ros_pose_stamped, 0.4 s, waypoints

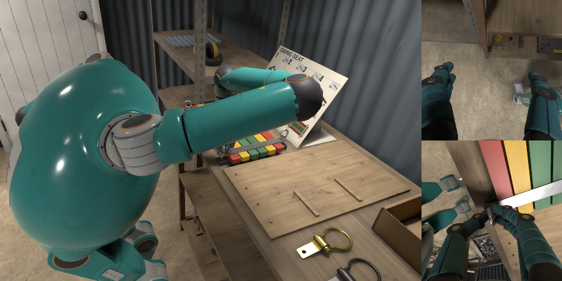R 368 -9 897, 1 -1 -100, 96 -28 1, 3, tips 0 -10 146, 12 7 147, -12 12 147. L 163 372 583, 51 0 -86, 0 -100 0, 126, tips 0 75 145, 12 -74 147, -12 -74 147. Base. Camera 6 -721 1441, 34 76 -55, 92 -39 3
right_pose: {position: {x: 0.3676, y: -0.0092, z: 0.8974}, orientation: {x: 0.798, y: 0.602, z: 0.000, w: 0.006}}
right_gripper: {position: 0.0030}
right_thumb: {thumb_x: 0.0000, thumb_y: -0.0102, thumb_z: 0.1460}
right_index: {index_x: 0.0115, index_y: 0.0074, index_z: 0.1470}
right_middle: {middle_x: -0.0115, middle_y: 0.0124, middle_z: 0.1470}
left_pose: {position: {x: 0.1629, y: 0.3721, z: 0.5831}, orientation: {x: 0.964, y: -0.002, z: 0.264, w: 0.001}}
left_gripper: {position: 0.1261}
left_thumb: {thumb_x: 0.0000, thumb_y: 0.0751, thumb_z: 0.1454}
left_index: {index_x: 0.0115, index_y: -0.0741, index_z: 0.1465}
left_middle: {middle_x: -0.0115, middle_y: -0.0741, middle_z: 0.1465}
base: {forward: 0.0000, left: 0.0000, turn_left: 0.000}

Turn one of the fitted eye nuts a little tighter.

right_pose: {position: {x: 0.3679, y: -0.0096, z: 0.8976}, orientation: {x: 0.878, y: 0.479, z: -0.001, w: 0.006}}
right_gripper: {position: 0.0000}
right_thumb: {thumb_x: 0.0000, thumb_y: 0.0228, thumb_z: 0.1229}
right_index: {index_x: 0.0115, index_y: -0.0182, index_z: 0.1321}
right_middle: {middle_x: -0.0115, middle_y: -0.0189, middle_z: 0.1305}
left_pose: {position: {x: 0.1628, y: 0.3722, z: 0.5829}, orientation: {x: 0.964, y: -0.002, z: 0.264, w: 0.001}}
